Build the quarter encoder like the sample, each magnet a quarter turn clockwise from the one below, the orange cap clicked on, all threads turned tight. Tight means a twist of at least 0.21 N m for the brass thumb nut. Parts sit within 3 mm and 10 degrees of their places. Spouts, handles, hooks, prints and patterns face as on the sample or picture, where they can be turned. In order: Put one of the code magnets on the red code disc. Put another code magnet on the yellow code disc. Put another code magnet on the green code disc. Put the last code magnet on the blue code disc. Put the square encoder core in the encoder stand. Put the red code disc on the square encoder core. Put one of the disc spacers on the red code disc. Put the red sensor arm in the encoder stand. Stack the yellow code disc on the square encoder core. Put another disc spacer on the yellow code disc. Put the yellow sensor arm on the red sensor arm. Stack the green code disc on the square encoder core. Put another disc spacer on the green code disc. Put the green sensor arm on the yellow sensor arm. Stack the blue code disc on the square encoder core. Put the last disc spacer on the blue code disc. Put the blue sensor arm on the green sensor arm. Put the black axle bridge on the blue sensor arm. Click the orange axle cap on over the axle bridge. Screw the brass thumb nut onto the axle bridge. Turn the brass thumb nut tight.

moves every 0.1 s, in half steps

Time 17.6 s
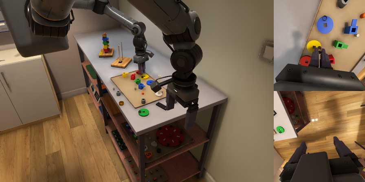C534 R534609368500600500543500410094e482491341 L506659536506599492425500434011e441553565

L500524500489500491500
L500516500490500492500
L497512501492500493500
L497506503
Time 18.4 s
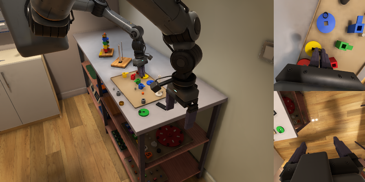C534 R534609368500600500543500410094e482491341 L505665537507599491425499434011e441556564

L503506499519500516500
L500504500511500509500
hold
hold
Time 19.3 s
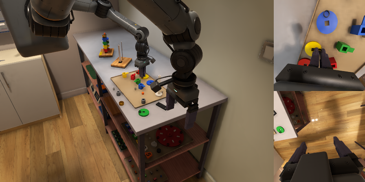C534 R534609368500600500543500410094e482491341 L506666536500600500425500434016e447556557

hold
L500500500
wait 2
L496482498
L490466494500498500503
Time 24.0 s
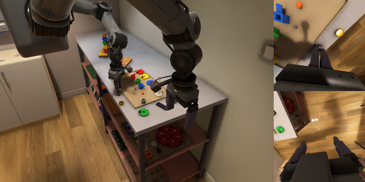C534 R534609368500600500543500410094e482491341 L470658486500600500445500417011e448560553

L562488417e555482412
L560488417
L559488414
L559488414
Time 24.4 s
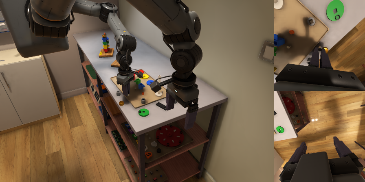C534 R534609368500600500543500410094e482491341 L484655467500600500445500417011e459558533

L559488414
L560488417
L556490421
L541500443
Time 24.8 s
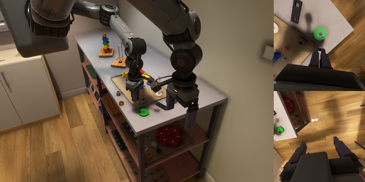C534 R534609368500600500543500410094e482491341 L496653449500600500445500417011e463557510

L524512467
L512512487
hold
hold
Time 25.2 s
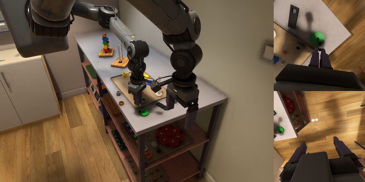C534 R534609368500600500543500410094e482491341 L498655446500600500445500417011e463557503

hold
L500510500497500497500
L500522500493500491500
L499534502489500485500
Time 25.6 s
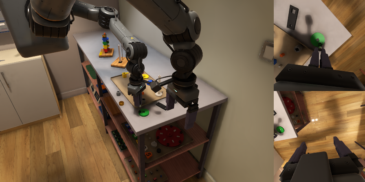C534 R534609368500600500543500410094e482491341 L498658446505600496445500417011e462559506

L500540500488500482500
L498536499490500483500
L498528499490500487500
L499520502493500491500
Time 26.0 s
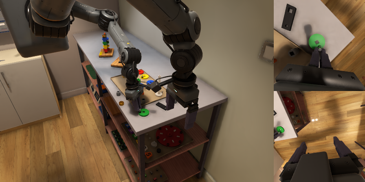C534 R534609368500600500543500410094e482491341 L498666446516598489445500417011e460564514

L499512502494500493500
L497506501
L497502503502500501500
L499500502510500513500
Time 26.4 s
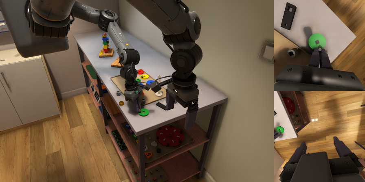C534 R534609368500600500543500410094e482491341 L497667447517598489444500417011e460565517

L501500498516500524500
L504500495516500524500
L503502497514500519500e489518433
L499504502508500512500
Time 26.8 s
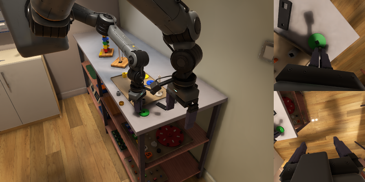C534 R534609368500600500543500410094e482491341 L498667446500600499445499417011e459566502

hold
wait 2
L500502500500500500510
hold
hold
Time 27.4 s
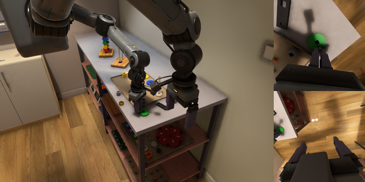C534 R534609368500600500543500410094e482491341 L498667446500600500445500417014e459567500

hold
hold
hold
L499480508500498500500
L498466521500494500500
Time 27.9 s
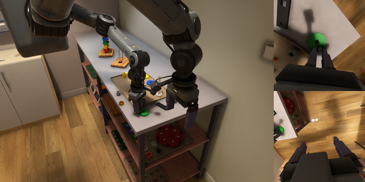C534 R534609368500600500543500410094e482491341 L498666447500600500445499416021e459566502

L498472558501484498503
L493484590500476500500
L491492607500472500500
L494494605500470500500
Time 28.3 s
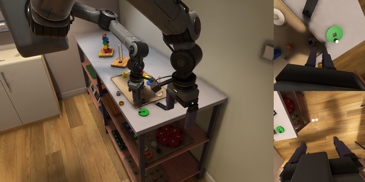C534 R534609368500600500544500410094e482491341 L497661464501600500459500409024e459565521

L492494605499470502500e484484593
L493494607499472502500
L493496607500472500500
L491496600500472500500
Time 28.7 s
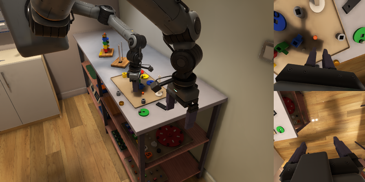C534 R534609368500600500543500410094e482491341 L495660488500600500481500402024e453563542

L494496578500478500500
L495498554502486501500
L496500524
L500500506500498500500
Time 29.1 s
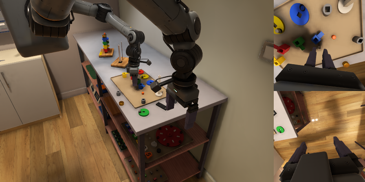C534 R534609368500600500543500410094e482491341 L494659501500600500493500400024e449562551

hold
L500500500
L500502500
L500520500
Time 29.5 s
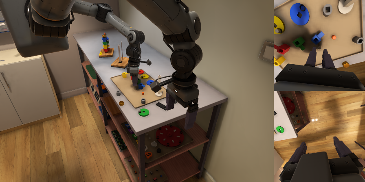C534 R534609368500600500543500410094e482491341 L494660501500600500493500400024e449562551

L500536500
L498540499
L500534500
L500520500
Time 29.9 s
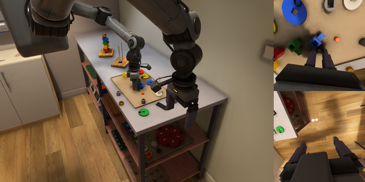C534 R534609368500600500543500410094e482491341 L494668501500600500493500400024e448566549

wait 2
L500498500500500500477
hold
L500500500
hold
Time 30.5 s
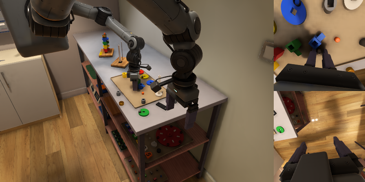C534 R534609368500600500543500410094e482491341 L494668501500600500493500400021e448566549

hold
hold
hold
hold
L500484500
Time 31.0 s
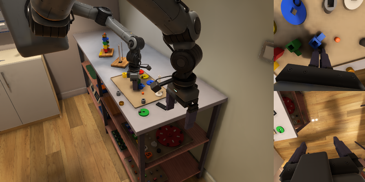C534 R534609368500600500543500410094e482491341 L494668501500600500493500400011e448566549

L502466501
L509442504
L516426509e514446514
L540436523e523438501
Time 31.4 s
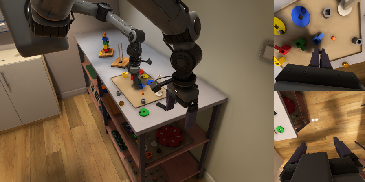C534 R534609368500600500543500410094e482491341 L495656502501600500493500400011e450559552

L565460535e522456488
L577482538e524476473
L580496541
L581500544
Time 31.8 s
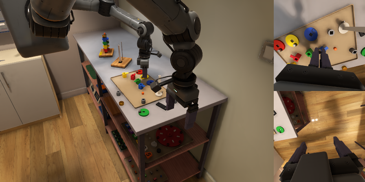C534 R534609368500600500543500410094e482491341 L511651510500600500493500400011e455552546

L577502540
L553510528
L530518517
L512514507
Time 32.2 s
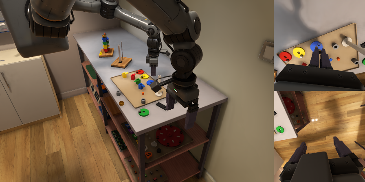C534 R534609368500600500543500410094e482491341 L524653517500600500493500400011e459553535

hold
hold
hold
L500510500500500496500
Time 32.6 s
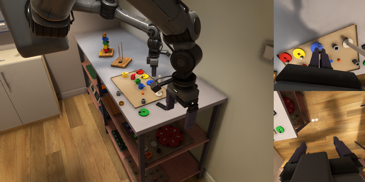C534 R534609368500600500543500410094e482491341 L524654517501600500493500400011e460554535

L500522500498500488500
L497534501499500482500
L497540501498500478500
L498534499498500480500
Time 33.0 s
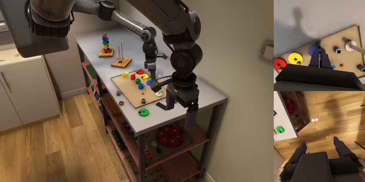C534 R534609368500600500543500410094e482491341 L524662517514599499493500400011e455557543

L500524500498500484500
L503516499498500488500
L498512499499500491500
L496506500
